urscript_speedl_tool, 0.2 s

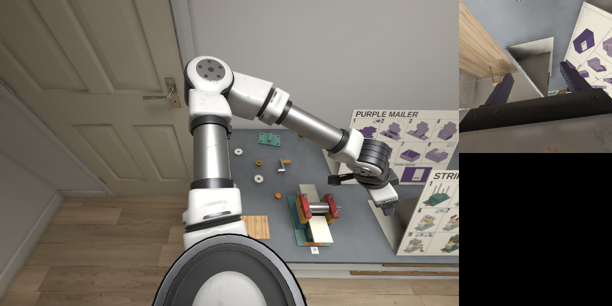R 425 482 244, 60 80 1, -3 1 100, 88. Base. Head 0 50. Camera 670, 0 77 64, 100 0 0

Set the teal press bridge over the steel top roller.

speedl(in_tool([0.062, 0.119, -0.018, -0.05, 0.18, -0.36]), a=5)
rq_move(137)
set_base([0.000, 0.000, 0.00])
set_head([0.00, 0.00])
